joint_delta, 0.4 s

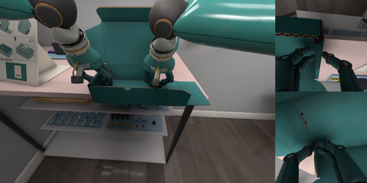R joints 64 30 -60 92 38 -86 -12, 536 -67 820, 42 -4 -91, 17 98 3, 0, tips 0 -21 144, 12 -6 141, -12 -5 144. L joints 75 51 -79 104 52 -70 -14, 519 145 839, 42 1 -91, 2 100 2, 22, tips 0 10 145, 12 -37 147, -12 -21 147. Torso joints 480. Base. Head 0 38. Camera 193 0 1047, 79 0 -62, 0 -100 0

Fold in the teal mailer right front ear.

R491501493492496514496500t500510497i500496500m500497499 L503500502500501498499478t500484492i500514497m500514496 T499
